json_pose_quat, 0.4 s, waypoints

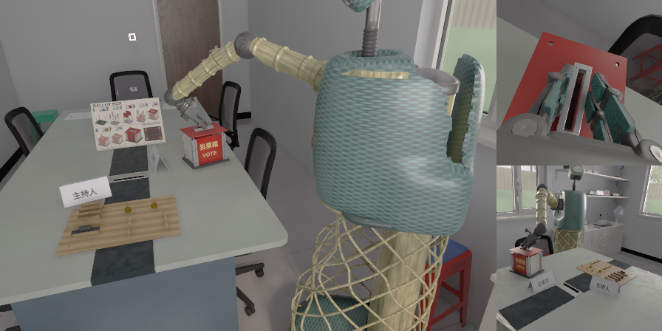R 833 -562 215, -47 -49 -73, -71 71 -1, 29. Base. Camera 115 1123 780, 25 -88 -41, -97 -26 -3
{"arm": {"position": [0.833, -0.562, 0.215], "rotation": [0.335, 0.354, -0.861, 0.145], "gripper": 0.029}, "base": [0.000, 0.000, 0.000]}

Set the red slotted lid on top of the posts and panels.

{"arm": {"position": [0.833, -0.561, 0.204], "rotation": [0.335, 0.355, -0.861, 0.145], "gripper": 0.001}}
